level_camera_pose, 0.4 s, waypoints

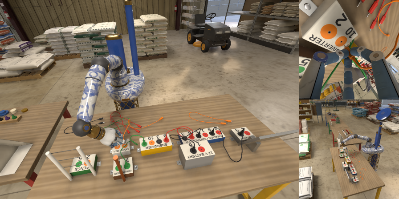R -188 625 464, 50 81 30, 68 -58 44, 7, tips 0 -9 143, 12 4 145, -12 4 145. Base. Camera 714, -3 60 80, 100 6 0
R453656366550581530568442544007t500500500i500500500m500500500 B500500500

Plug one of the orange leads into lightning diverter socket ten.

R452660366550581530568442544000t500501499i489500495m510497495 B500501500
